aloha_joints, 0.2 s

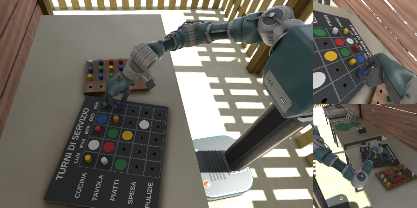R joints 44 42 -45 104 41 -72 31, 595 -140 67, 3 2 -100, 97 23 3, 12, tips 15 34 123, 23 62 125, 6 61 125, -10 42 56, -22 42 51. Torso joints 658. Base. Camera 574 315 715, -16 -55 -82, -98 18 7
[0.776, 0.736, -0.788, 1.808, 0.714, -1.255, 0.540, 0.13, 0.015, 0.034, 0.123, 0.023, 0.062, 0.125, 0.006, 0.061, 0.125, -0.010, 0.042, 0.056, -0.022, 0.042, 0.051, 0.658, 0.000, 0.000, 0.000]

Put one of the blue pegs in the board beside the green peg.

[0.758, 0.741, -0.785, 1.808, 0.708, -1.229, 0.542, 0.00, 0.016, 0.047, 0.119, 0.022, 0.055, 0.123, 0.005, 0.056, 0.123, -0.011, 0.041, 0.057, -0.021, 0.042, 0.051, 0.658, 0.000, 0.000, 0.000]
